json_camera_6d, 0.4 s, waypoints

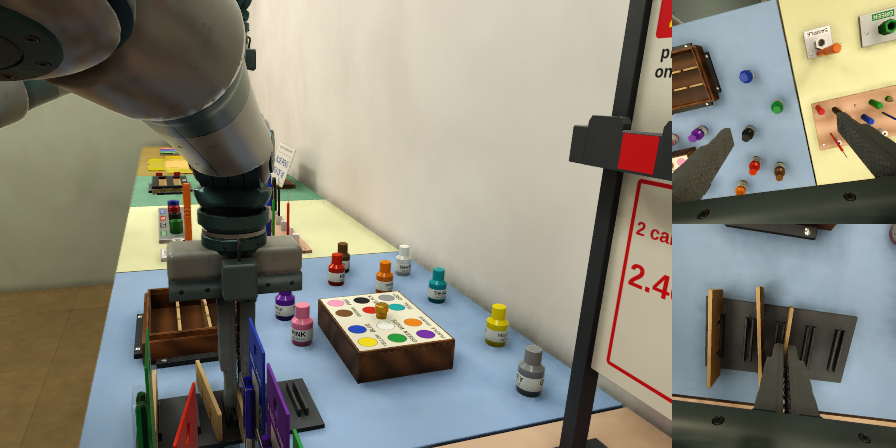R -106 180 562, -3 97 25, 95 -5 30, 3. L -194 -161 972, -3 97 25, -24 -25 94, 128. Base. Camera 353, 3 -97 -25
{"right": {"position": [-0.106, 0.180, 0.562], "rotation": [-0.307, -0.245, 0.920, 0.951, -0.050, 0.304], "gripper": 0.003}, "left": {"position": [-0.194, -0.161, 0.972], "rotation": [-0.971, 0.031, -0.238, -0.238, -0.250, 0.939], "gripper": 0.128}, "base": [0.000, 0.000, 0.000]}

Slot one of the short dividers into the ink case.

{"right": {"position": [-0.130, 0.120, 0.602], "rotation": [-0.607, -0.217, 0.765, 0.794, -0.132, 0.593], "gripper": 0.000}, "left": {"position": [-0.194, -0.161, 0.971], "rotation": [-0.971, 0.032, -0.238, -0.238, -0.250, 0.939], "gripper": 0.128}, "base": [0.000, 0.000, 0.000]}
